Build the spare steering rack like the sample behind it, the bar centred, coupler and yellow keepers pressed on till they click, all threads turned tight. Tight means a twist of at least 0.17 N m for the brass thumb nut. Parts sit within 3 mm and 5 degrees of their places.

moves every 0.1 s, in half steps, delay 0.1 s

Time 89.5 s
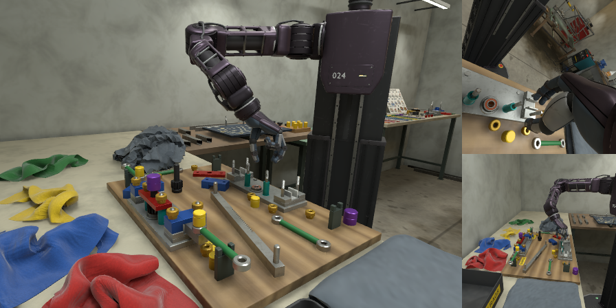C515 R523550417500599487599502512032t513517604i519561605m505562605r492534555l482533550e479477471

R485522463503592499500e497496517
R485520463503590499500e498498511
R487518464503582499500e499500506
R488518467501578498500e501506498
R490518470502574497500e501520503
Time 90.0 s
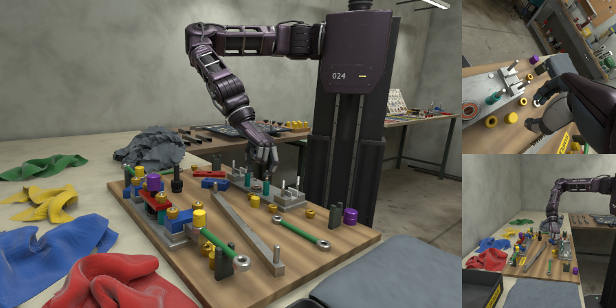C515 R519555408493600493581502441032t513517604i519561605m505562605r492534555l482533550e478476474

R490516470500574496500e502540508
R488516467502580497500e503554511
R485518463499588497500
R482520461499592497500
R482520461498594496500
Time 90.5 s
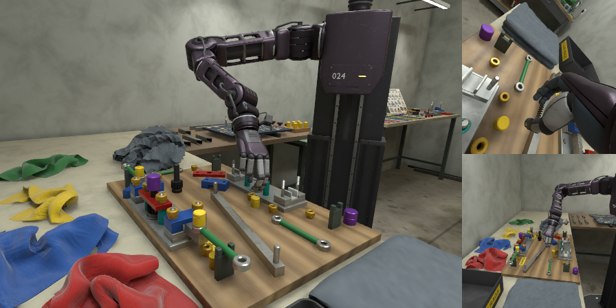C515 R515560400494600499527501404032t513517604i519561605m505562605r492534555l482533550e479486474

R482520461498596496500
R482522461499596497500e527548448
R484522462499594497500e533544438
R484522462498594499500e540544435
R484522465497592498500e541532429
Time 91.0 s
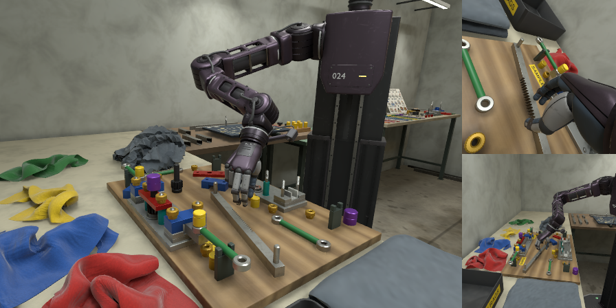C515 R511565390498600502450501414032t513517604i519561605m505562605r492534555l482533550e485499465

R486522466498588499500e540496412
R488518469498574499500e537464405
R491508476497558501500e530452420
R494504487499536502500e522464448
R498500496499518502500
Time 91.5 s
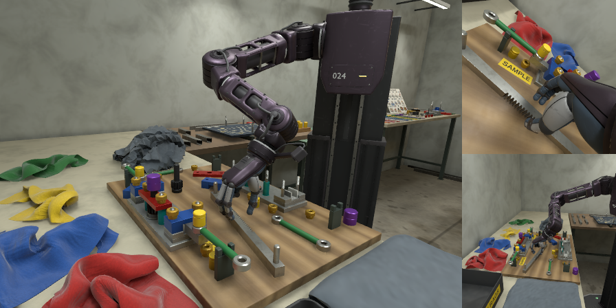C515 R507570383500600500409500459032t513517604i519561605m505562605r492534555l482533550e494497445

hold
hold
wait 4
R503498502
hold
hold
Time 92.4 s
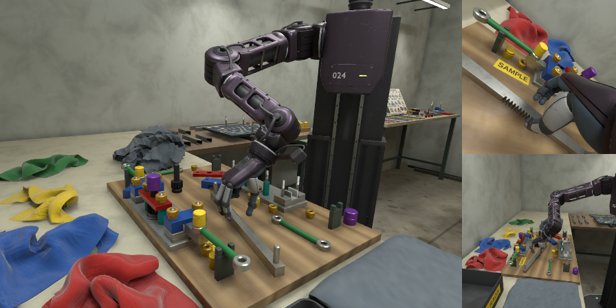C515 R507570383500600500407500464032t513517604i519561605m505562605r492534555l482533550e495495442

hold
R502512501502500501500e505496491
R502524501e509494485
R502528501e510494483
R502524501e509500489
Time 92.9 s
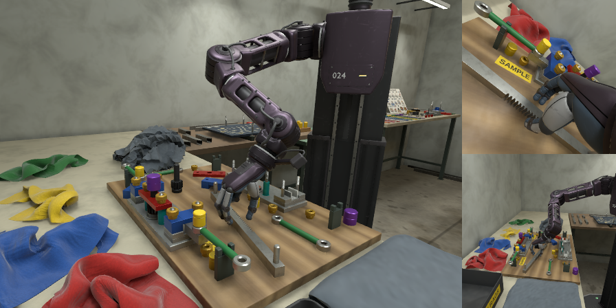C515 R507573383500600500407500463032t513517604i519561605m505562605r492534555l482533550e496495441

R502514501500498500500
R502506501
hold
hold
Rt500505500i501495500m500495500
hold
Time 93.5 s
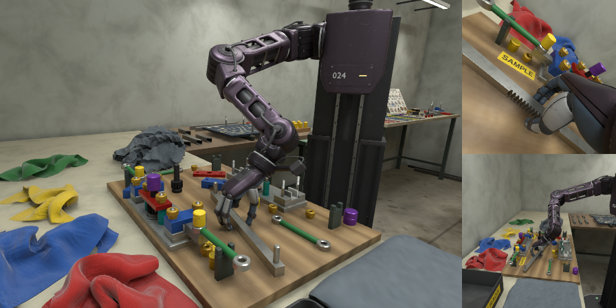C515 R507575383500600500407500463032t513517604i519561605m505562605r492534555l482533550e497495439

Ri500495500m500495500
Rt500505500i500495500m500495500
Rt500505500i500495500m500495500
Ri500495500m500495500
Rt500505500i500494500m500495500
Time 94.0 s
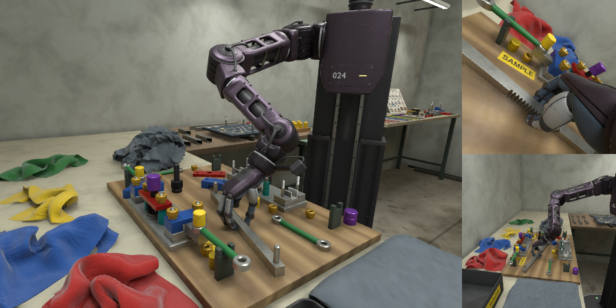C515 R507575383500600500407500463018t513522605i520553606m505554605r492534555l482533550e497495439

Rt500506500i499500500m500495500
Rt500502499i499498499m500499499
Rt501514495i499493497m500495497r500500499l500500499
Rt502525490i498487495m499489494r500500498l500500498
Rt504532485i497484494m499485493r500500497l501500498
Rl501500498
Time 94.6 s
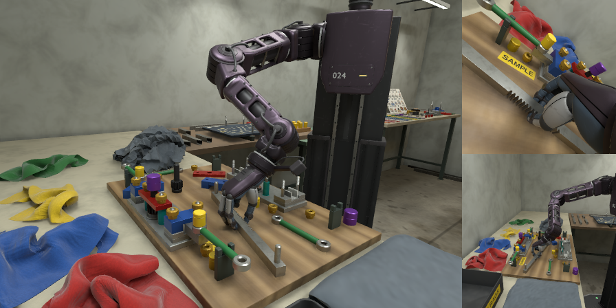C515 R507575383500600500407500463012t513526604i519550605m504550605r492534553l482533548e497495439

Rr500500498l501501498
Rr500500498l500500498
Rr500500498l500500498
hold
Rt504529487m501487493r500500498l500500498
Rt504527488i500486494m501488494r500500498
Rt503526489i500487495m500489494l500501499
Rt502522491i500489496m498491495r500501498l500501499
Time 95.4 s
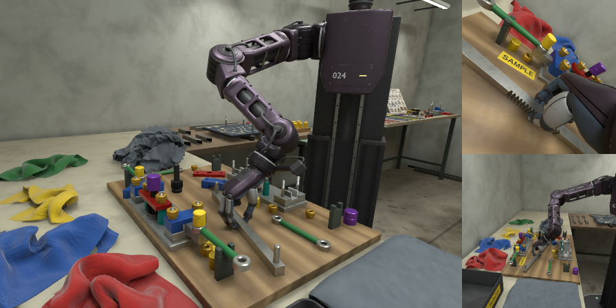C515 R507575383500600500407500463011t513526604i518550605m506550605r492533549l482533544e497495439

R503498499t501519493i499491497m498492496e502490492
Ri498492497m499493497l500501499e502482489
R503496499t501521492i498491496m500492496r499501499
R503492499t502523491i498490496m500491496
R502488501t502525490i498488495m499490495r499501500l500501500
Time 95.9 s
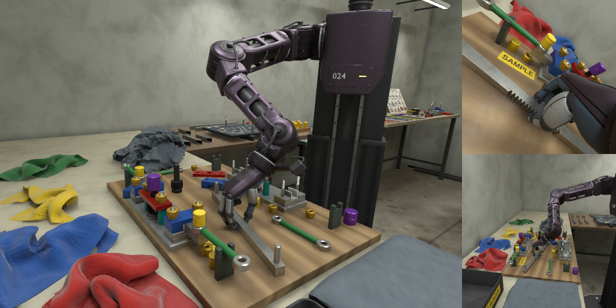C515 R507575383500600500407500463012t513525604i520550605m505550605r492534547l482534543e498493438

Rt503527488i498487495m499488494r500501500
R502488501
R503486499
R503482499i497487495
hold
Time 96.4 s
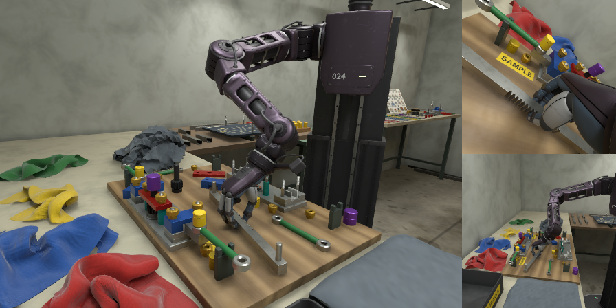C515 R507574383500600500407500463011t513526604i521550605m505550605r492536547l482535543e497492438

R503488502t503525490
R503486502
Rt502524490i497488495m499488494
Rt502523491
R502484501m499489495e501486494
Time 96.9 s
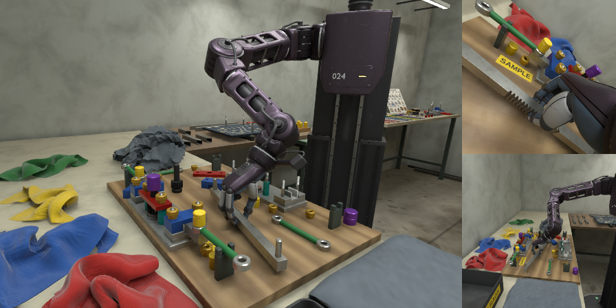C515 R507572383500600500407500463012t513526604i520550605m505550605r492536547l482535543e497491438

R503468499e498464492
R503444502500498500500e490450496
R506426506500492500500e486444503
R506424513500478500500e478438517
R510440522500458500500e472446530
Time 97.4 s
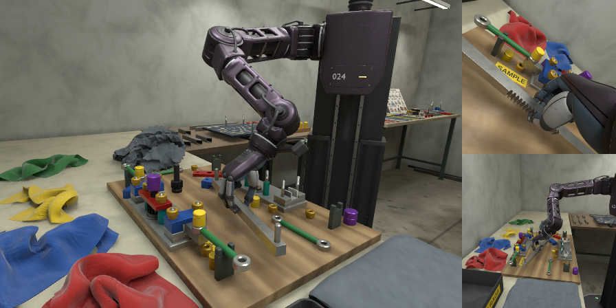C515 R507564383500600500408500461012t513526604i519550605m504550605r492536547l482535543e495483438

R512460533502444501500e466462545
R514474534500438500500e463474552
R515484533500438500500
R515486533500438500500
R514486534500438500500
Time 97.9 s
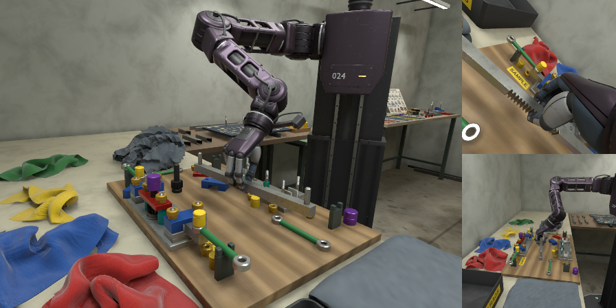C515 R509555389499600500434500425012t513526604i519551605m504550605r492536547l482535543e487474449

R514484534500438500500
R514486534500438500500
R513486532500440500500
R515486533500438500500
R513484532500440500500e478528578
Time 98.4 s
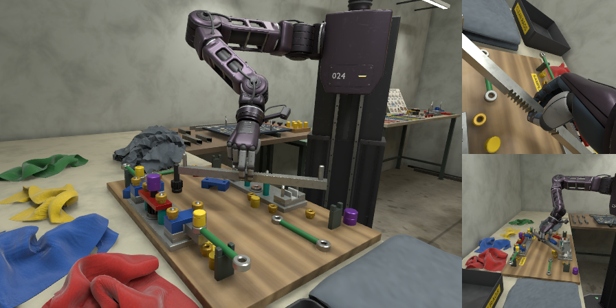C515 R512554398499600500481500402012t513526604i519551605m504550605r492536547l482535543e481471463

R515484533500438500500e481540585
R511486535500438500500t501522491m500489494e488528565
R514486534500438500500e494496536
R515488533500438500500
R514486530500438500500e497490520
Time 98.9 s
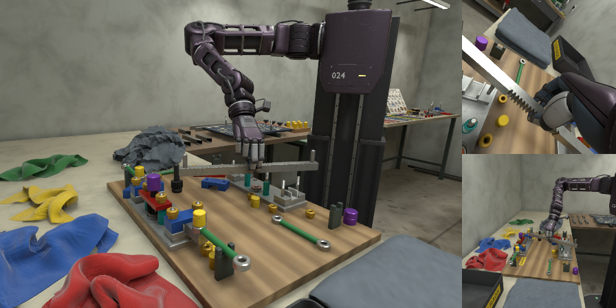C515 R515551406499600500537500407012t513526604i519550605m504550605r492536547l482535543e477473478

R514484530499436502500t501524491e498508522
R516486535500436500500e498516522
R516484535500436500500
R517486534500436500500
R516484531500436500500
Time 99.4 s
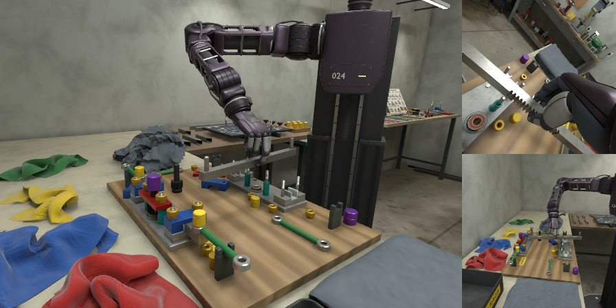C515 R518549413500600499575500434012t512526604i519550605m504550605r492536547l482535543e477475481

R515486533500438500500t501522491i499488496
R515486533500438500500
R515486533500438500500t501521492i499489496m501489494
R513486532500438500500t501520492i498490496m501490494e503498476
R513486532500438500500t501519493m500490495e503494476
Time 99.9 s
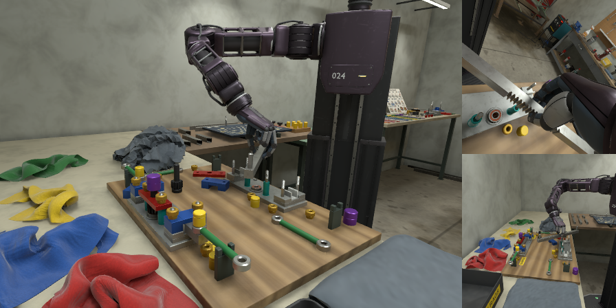C515 R521547421500600499598499482012t512526604i520550605m504550605r492536547l482535543e477477480

R513486532500438500500i498491497m499490495e503494476
R514486534500438500500t503519493e504494474
R515486533502438501500t503520493e505490468
R513494532502442501500e506490466
R512512526502450501500
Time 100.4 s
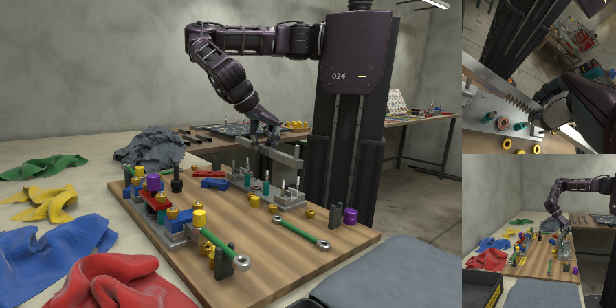C515 R523545429502600499594499535012t511526604i520550606m505551605r492536547l482535543e478475473

R509524520500464500500
R505528510500480500500
R504522505t503519493
R503510502
hold
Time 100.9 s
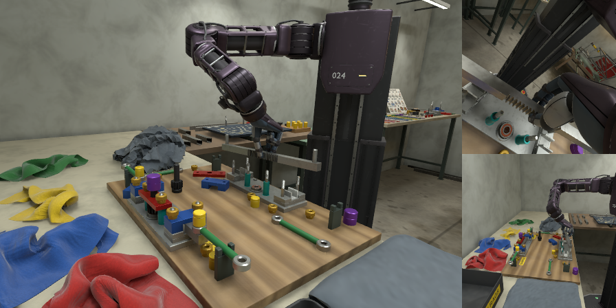C515 R525551433502600500581499558012t511526604i520550606m505551605r492536547l482535543e479477468

hold
R503496502503506502500
R503502499506510501500
R503512499506510501500
R503522499504508500500t504519493
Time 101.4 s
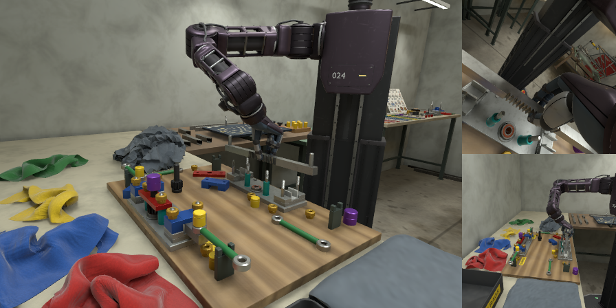C515 R525552433501600502583498555012t512525604i520550606m505551605r492536547l482535543e480478467

R503532502
R503534502
R502534501e506514487
R503528499
R503514499
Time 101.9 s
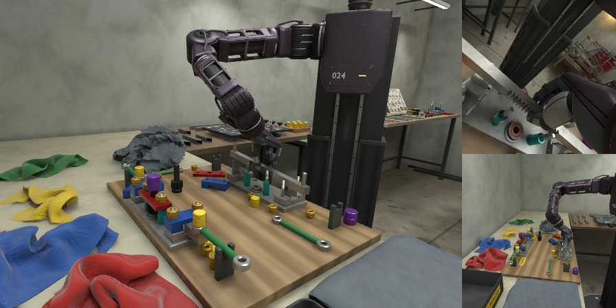C515 R525561433501600504585497552012t514525605i520550606m505550605r492536547l482535543e481483465

R503502502
hold
hold
hold
R503492499502494501500
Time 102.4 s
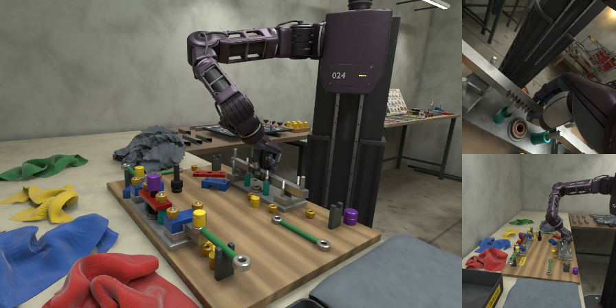C515 R525564433501600504585497553012t514525605i520550606m505550605r492536547l482535543e481484464

R503492499502486501500
R503492499502482501500t500520493i498490496
R503494499503484499500
hold
R503494502500496500500
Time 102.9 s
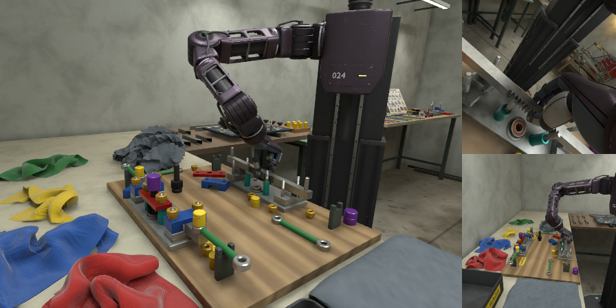C515 R525563433501600505580496560012t513525605i520550606m505550605r492536547l482535543e482484461

hold
hold
Rt502521492
R503494499500502500500
R502494501498506499500
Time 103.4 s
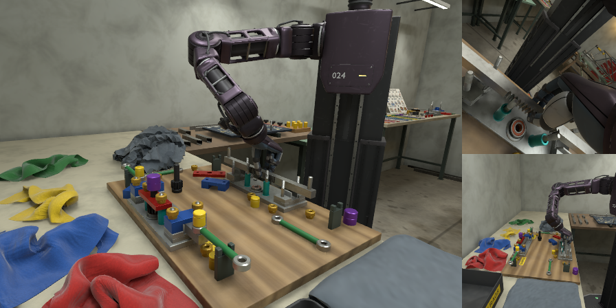C515 R525563433501600505578496562012t513525605i520550605m505550605r492536547l482535543e482484461

hold
R503494502498504499500
Rt502521492
hold
hold
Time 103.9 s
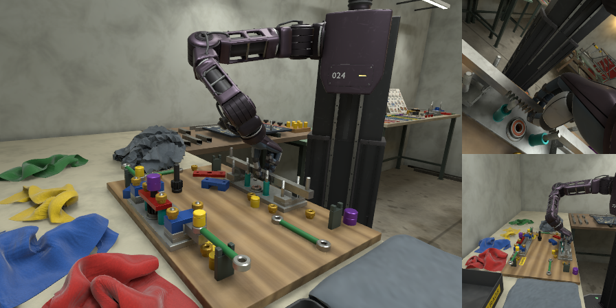C515 R525563433502600505580496559012t513525604i520550606m505550605r492536547l482535543e482484462

R501496503497498501500
R501498503497496498500
R502498504
R503498502
R502498501
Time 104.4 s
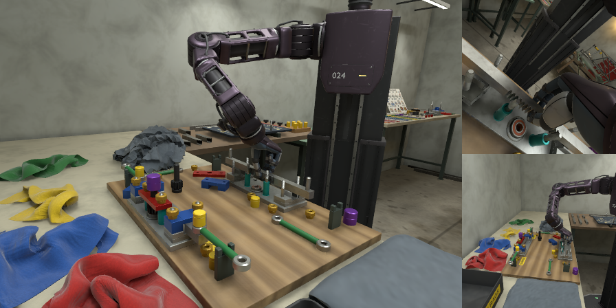C515 R525564433503600503579496561012t513525604i520550606m505550605r492536547l482535543e482484463

R501496498
hold
R503494502499502502500
R505496503
R507496504500498500500
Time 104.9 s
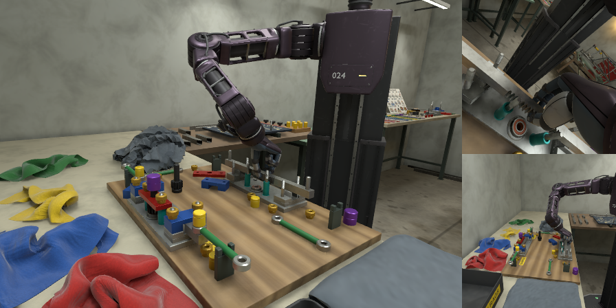C515 R525564433503600503580496560012t513525604i520550606m505550605r492536547l482535543e482485463

R505496503
R503496499500500500500
hold
R500494500
R502494501
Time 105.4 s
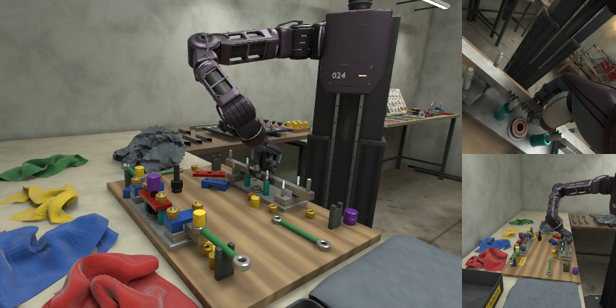C515 R525565433503600503580496561012t513525604i520550606m505550605r492536547l482535543e482485463

R503494502500498500500
hold
R503496502500502500500
R502496501
R502496501499500502500
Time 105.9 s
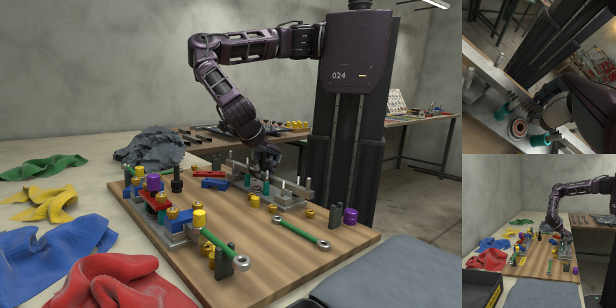C515 R525565433503600503579496561012t513525604i520550606m505550605r492536547l482535543e482485463

hold
hold
R503496499
hold
hold
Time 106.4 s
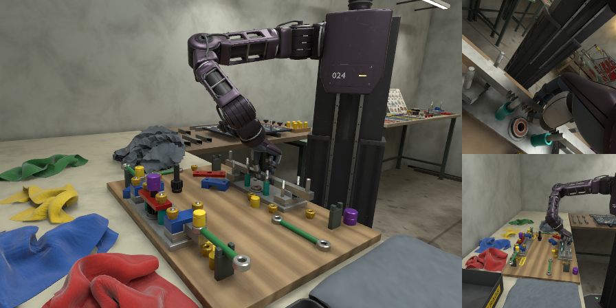C515 R525565433503600503579496561012t513525604i520550606m505550605r492536547l482535543e482485463

R503496502
hold
hold
hold
hold
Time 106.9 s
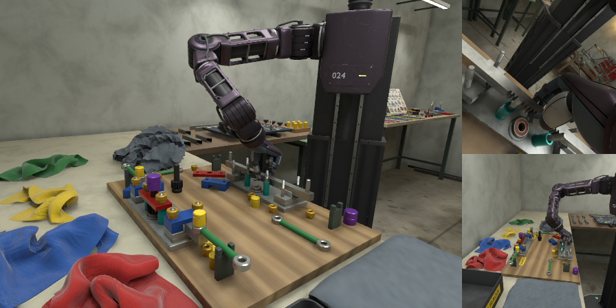C515 R525566433503600503579496561012t513525604i520550606m505550605r492536547l482535543e482486463

R502506501
R502516501
R503512502
R503502502500500500500
hold
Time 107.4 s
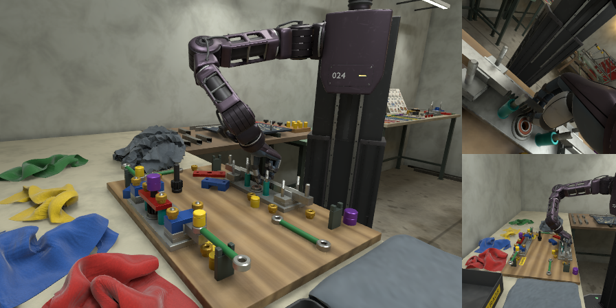C515 R525569433503600503579496561012t513525604i520550605m505550605r492536547l482535543e482487462

Rt501522492i499489496
hold
R502500501t500512497i499495498m500495498
Rt500500499i499500500m500500501
Rt500498500i499502500m500502500
Rt500496500i499504500m500504500
Rt500495500i500508500m500508500r500500501l500500501
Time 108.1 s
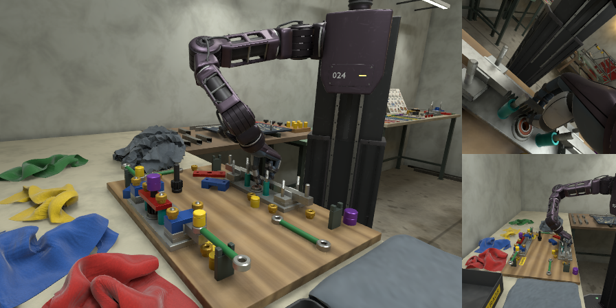C515 R525569433503600503579496561016t513523605i520552606m505551605r492536547l482535543e482487462

Rt500495500m500507500r500498503l500498504
Rt500499500r500499505l500499503
Ri500501500r500499503l501498504
Rl501499503
Rr500500502
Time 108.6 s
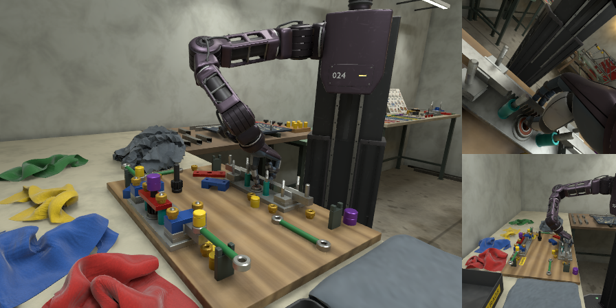C515 R525569433503600503579496561027t513519605i520559606m505559605r492534552l482533547e482487462

hold
Rl500500502
R503486499r500500502e497488501
R503460499l500500501e493476507
R491434499500508500500e485462528
R469418500500522500500r500500501e479456553
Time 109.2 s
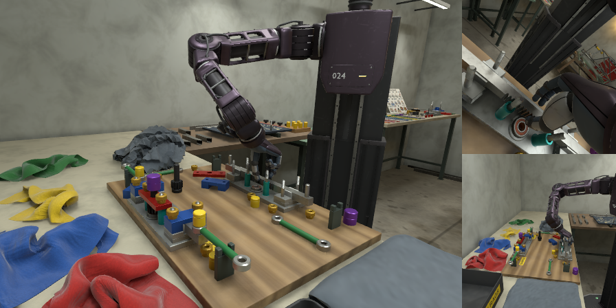C515 R525564433503600503580496561026t513520605i520559606m505559605r492534555l482533550e482485462

R437428499500544500500e478462574
R402452496499566502500e480474593
R377476495499582502500e486488595
R367484496501588503500e493494587
R365484495501590503500e498494572
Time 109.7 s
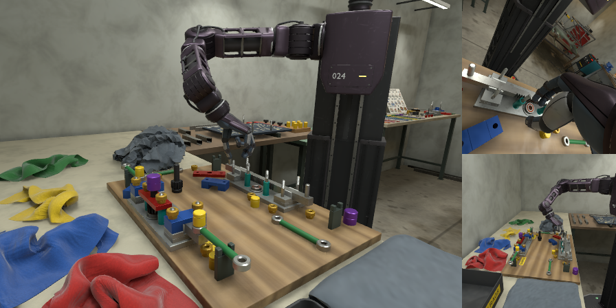C515 R503551432503600501599497515026t513520605i520559606m505559605r492534555l482533550e477477481

R368484494500590504500
R373490493500586504500
R379498494501580506500
R405514494501564503500
R447534495501536503500
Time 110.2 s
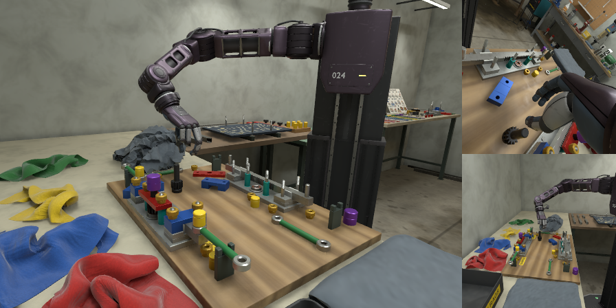C515 R471549431501600500584499446026t513520605i520559606m505559605r492534555l482533550e477477493

R482536496501514503500
R498522499
R503506499
hold
hold
R504512498
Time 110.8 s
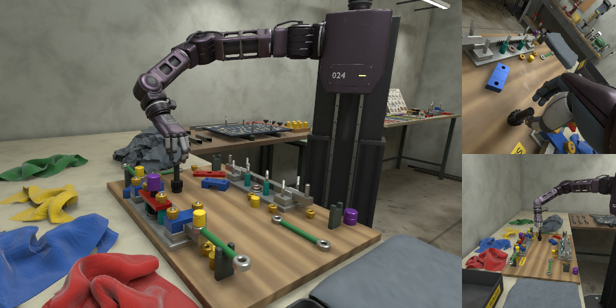C515 R466555430500600500577500437026t513520605i520559606m505559605r492534555l482533550e477480492

R504524498
R504530498
R503526499
R503516499
hold
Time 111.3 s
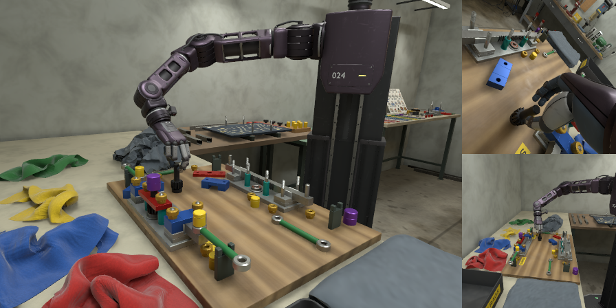C515 R467560430500600500578500437026t513520605i520559606m505559605r492534555l482533550e477482490

hold
hold
Rt499506500i500494500m500495500
hold
Ri500494500m500495500
Rt500505500i500494500m500495500
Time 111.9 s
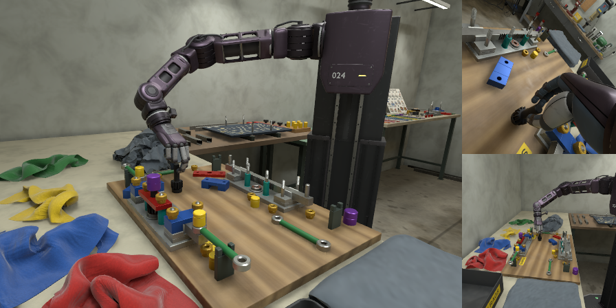C515 R467561430500600500578500437017t512524605i520554606m505555605r492534555l482533550e477482489

Rt500505500i500494500m500495500
Rt500505500i500493500m500495500
Rt500500499i500497500m500495500
Rt501505498i499497498m500499499
Rt501511497i499496498m500498498r500500499l500500499
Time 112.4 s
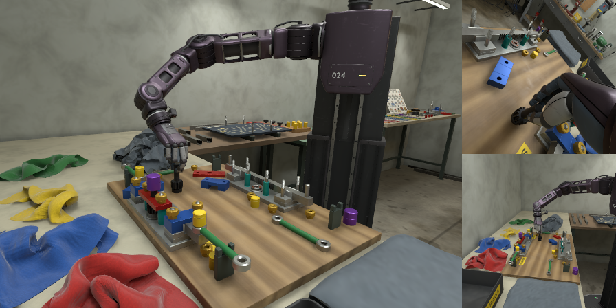C515 R467561430500600500578500437010t512526605i521548606m505549606r492534555l482533550e477482489

Rt502516496i499494498m500497498r500500497l501500498
R504486500m500495498
R510464499t502513496i498493497l501500498e500478516
R533448499t501512496i497492497m499493497r500500498l501500498e498468529
R568444500r500500498e501472545
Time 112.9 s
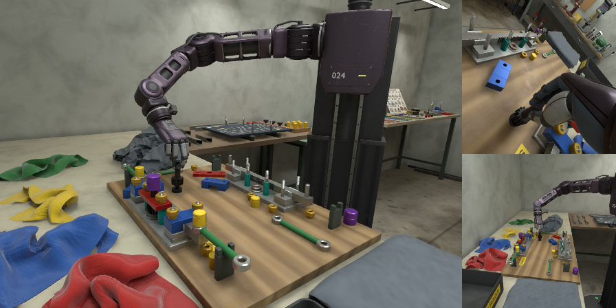C515 R467557430500600500578500437008t512529605i521548606m506550605r492534553l483533548e477481491

R600450501
R618456499t502512496i499492497m500494497r500500498l500500498
R626462497
R628464498
R629464497r500501498l500501498
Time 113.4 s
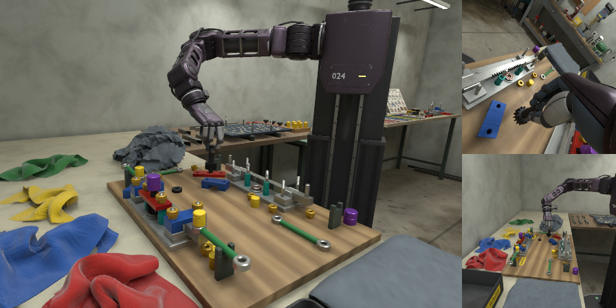C515 R493546430499600500578501437007t512528605i521548606m505550605r492534550l483533545e478476502

R629464499
R613486499
R587522499e494500468
R555548498r499501499l500501499e494506464
R526552500e496508472
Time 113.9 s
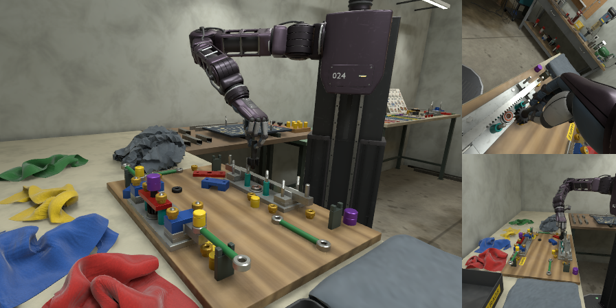C515 R519545429499600500578501437007t512528605i521548606m505550605r492535548l482534543e478476500

R509540501e498508485
R502520501
hold
hold
hold
